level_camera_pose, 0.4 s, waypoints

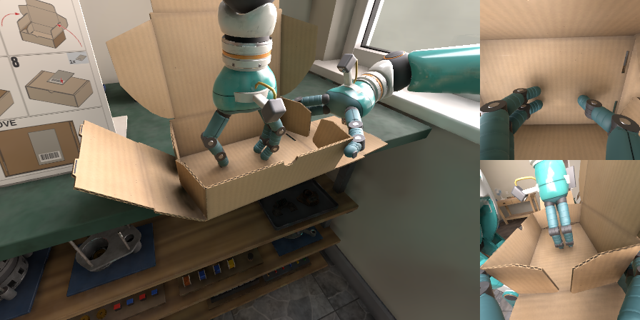R 109 194 329, -84 31 -45, -44 13 89, 126, tips 0 -97 129, 12 100 130, -12 96 133. L 5 215 292, -2 100 5, -92 0 -38, 54, tips 0 36 145, 12 -37 145, -12 -34 146. Base. Head -27 38. Camera 1034, 0 62 79, 100 0 0
R527548332416531455456513589126t500500500i500500500m500500500 L501554323498600505408500462054t500500500i500500500m500500500 B500500500 E500500

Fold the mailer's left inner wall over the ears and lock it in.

R527548332417531454456513589126t500502502i500496503m500498501 L500541321499600508408503460048t500497501i500505501m500503501
